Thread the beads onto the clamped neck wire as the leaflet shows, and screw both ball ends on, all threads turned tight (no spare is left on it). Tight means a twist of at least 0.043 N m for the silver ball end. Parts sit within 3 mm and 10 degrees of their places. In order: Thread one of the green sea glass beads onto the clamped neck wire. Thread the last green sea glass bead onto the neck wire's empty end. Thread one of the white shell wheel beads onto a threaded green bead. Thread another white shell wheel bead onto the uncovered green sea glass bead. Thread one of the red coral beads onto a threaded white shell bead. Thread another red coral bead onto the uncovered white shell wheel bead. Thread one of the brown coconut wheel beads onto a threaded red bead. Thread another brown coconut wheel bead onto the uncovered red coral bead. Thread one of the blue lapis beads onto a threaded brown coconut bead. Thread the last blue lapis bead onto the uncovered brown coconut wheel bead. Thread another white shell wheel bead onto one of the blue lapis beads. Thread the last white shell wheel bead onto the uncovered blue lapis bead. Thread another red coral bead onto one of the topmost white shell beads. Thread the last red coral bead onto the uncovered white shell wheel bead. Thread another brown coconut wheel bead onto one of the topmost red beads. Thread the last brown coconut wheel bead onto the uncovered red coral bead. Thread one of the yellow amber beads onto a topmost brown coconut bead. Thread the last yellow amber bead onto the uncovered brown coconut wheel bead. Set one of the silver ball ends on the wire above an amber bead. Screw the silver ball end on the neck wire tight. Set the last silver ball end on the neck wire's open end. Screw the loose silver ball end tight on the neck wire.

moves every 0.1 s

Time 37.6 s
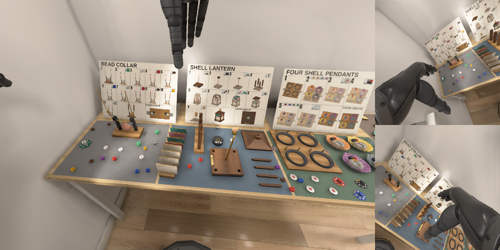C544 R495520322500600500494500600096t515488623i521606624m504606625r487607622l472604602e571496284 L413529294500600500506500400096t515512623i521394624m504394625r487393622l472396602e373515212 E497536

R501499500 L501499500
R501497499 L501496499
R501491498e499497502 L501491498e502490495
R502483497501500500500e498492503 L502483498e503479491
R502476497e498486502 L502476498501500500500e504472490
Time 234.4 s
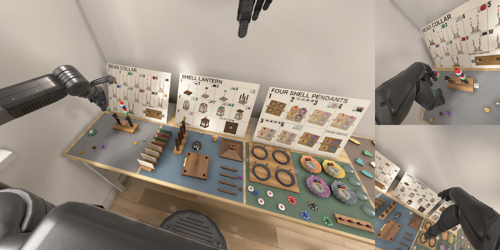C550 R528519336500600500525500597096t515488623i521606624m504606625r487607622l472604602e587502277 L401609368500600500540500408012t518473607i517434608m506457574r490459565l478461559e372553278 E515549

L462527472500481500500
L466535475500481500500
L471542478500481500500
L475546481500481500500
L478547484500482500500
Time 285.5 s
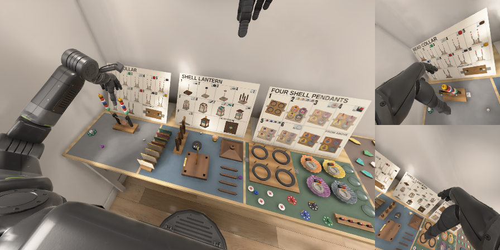C550 R528519336500600500525500597096t515488623i521606624m504606625r487607622l472604602e586502276 L416599379500600500518500402096t515512623i524394624m506393626r490460566l479461559e385581291 E515549

L505491496t500484502i500516502m500512500
L510488492t499486501m500511500
L515487487t499490500i500509500m500511500
L522488482t500492499i500509499m500512500
L526492479t500490500i500509500m500512500
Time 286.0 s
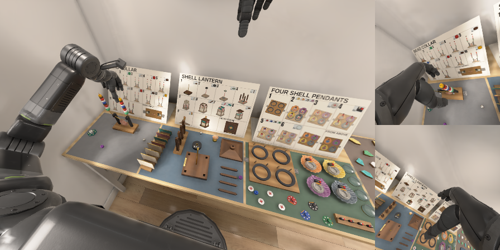C550 R528519336500600500525500597096t515488623i521606624m504606625r487607622l472604602e586502276 L422594375500600501518501402067t515493625i524413626m506410626r490460566l479461559e385580292 E515549

L528501478t500489500i500509500m500512500
L527509478499501500500t500489500i500512500m500512500e500505497
L525519479t500491500i500512500m500512500
L521525481500501500500t500491500i500512500m500512500
L517531484500502500500t500491500i500506500m501506500
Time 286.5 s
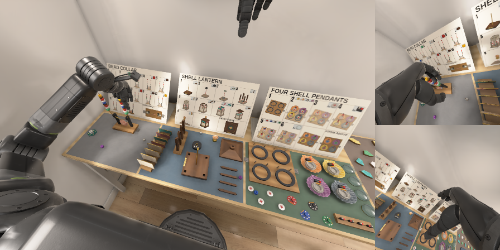C550 R528519336500600500525500597096t515488623i521606624m504606625r487607622l472604602e586502276 L435601365500600500517500401034t515479625i524430626m506429626r490460566l479461559e386584291 E515549

L513533487t500496500i500504500m501505500
L510535489t500500499i500502499m500501499
L507537491500501500500t500496499i500503499m500504499r500500499
L505538493t500498500i500500499m500501500r500500501
L502537495500501500500i500499500r500500501
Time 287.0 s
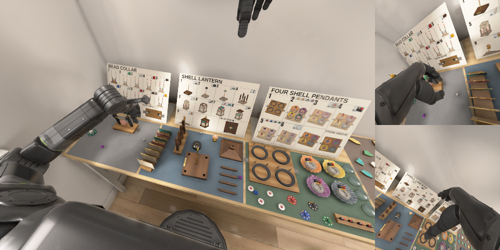C550 R528519336500600500525500597096t515488623i521606624m504606625r487607622l472604602e586502277 L439619360500600500514500401022t515472624i524436625m506434625r490460566l479461559e385590284 E515549

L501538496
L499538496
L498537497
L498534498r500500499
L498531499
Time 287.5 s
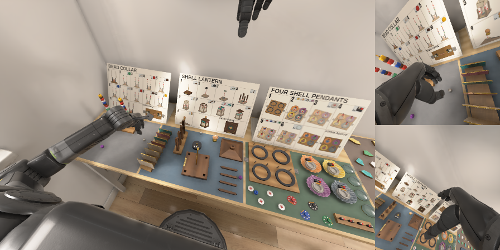C550 R528519336500600500525500597096t515488623i521606624m504606625r487607622l472604602e586502277 L438639358500600500514500401023t515472625i524434625m507434625r490460567l479461559e386596278 E515549

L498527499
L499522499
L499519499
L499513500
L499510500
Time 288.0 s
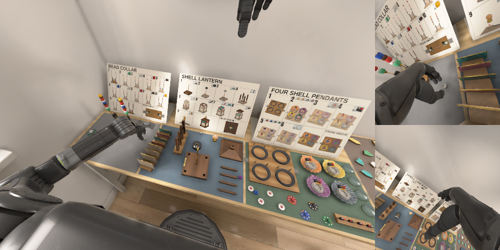C550 R528519336500600500525500597096t515488623i521606624m504606625r487607622l472604602e586502277 L437651359500600500514500401023t515472625i524434625m507434625r490460566l479461559e387600275 E515549

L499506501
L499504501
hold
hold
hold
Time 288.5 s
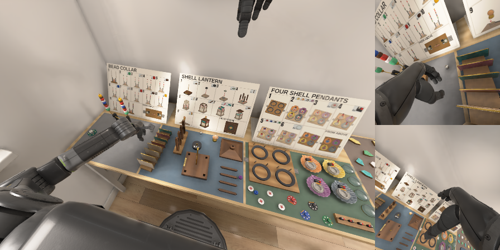C550 R528519336500600500525500597096t515488623i521606624m504606625r487607622l472604602e586502277 L437653359500600500514500401023t515472625i524434625m507434625r490460566l479461559e388600275 E515549

hold
L503494503
L505490507500501500500e502497509
L510487514500502500500
L513487520500502500500
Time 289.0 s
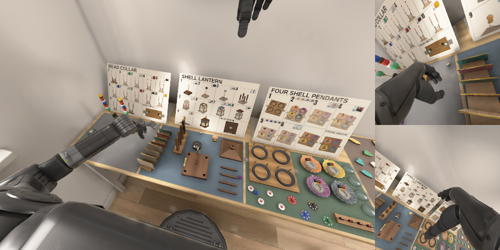C550 R528519336500600500525500597096t515488623i521606624m504606625r487607622l472604602e586502277 L439650362500600500512500401023t515472625i524434625m507434625r490460566l479461559e389600278 E515549

L515492523
L514500521500499500500
L509507515
L504510508501498500500
L500509503
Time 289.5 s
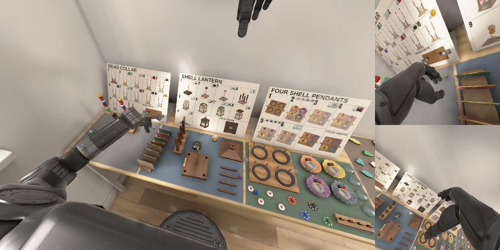C550 R528519336500600500525500597096t515488623i521606624m504606625r487607622l472604602e586502276 L443651371500600500513500401023t515472625i524434625m507434625r490460566l479461559e397604285 E515549

L499505501
L498502500
hold
hold
hold
L504493502
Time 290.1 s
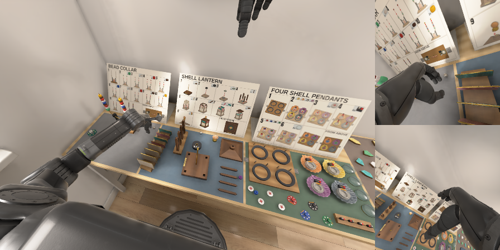C550 R528519336500600500525500597096t515488623i521606624m504606625r487607622l472604602e586502276 L443653372500600500514500401023t515472625i524434625m507434625r490460566l479461559e397605285 E515549

L507488507
L512488514500499500500
L514492519
L512500516500500500500
L506506511500501500500
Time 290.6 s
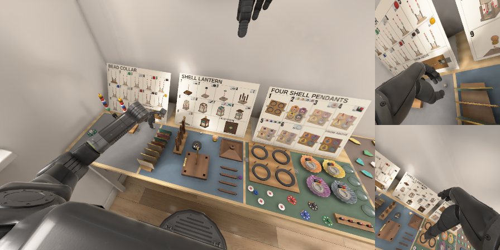C550 R528519336500600500525500597096t515488623i521606624m504606625r487607622l472604602e586502277 L448650378500600500515500401023t515472625i524434625m507434625r490460566l479461559e404606291 E515549

L501509505
L498506503
L498503500
hold
hold
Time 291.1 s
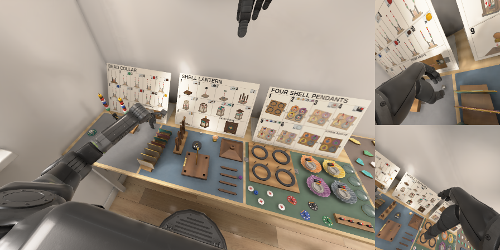C550 R528519336500600500525500597096t515488623i521606624m504606625r487607622l472604602e586502276 L448653381501600500514500401023t515472625i524434625m507434625r490460566l479461559e405606291 E515549

hold
L501504499
L501510499
L502513499
L501510499
L501508499
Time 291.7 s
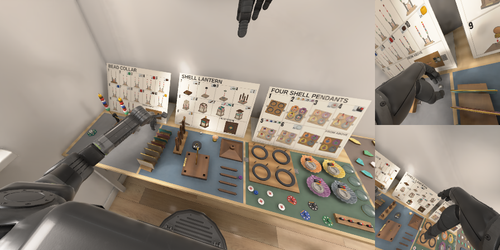C550 R528519336500600500525500597096t515488623i521606624m504606625r487607622l472604602e586502276 L448658381501600500514500401023t515472625i524434625m507434625r490460566l479461559e406608291 E515549

L501506499
hold
L500500499
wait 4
L500500499
hold
hold
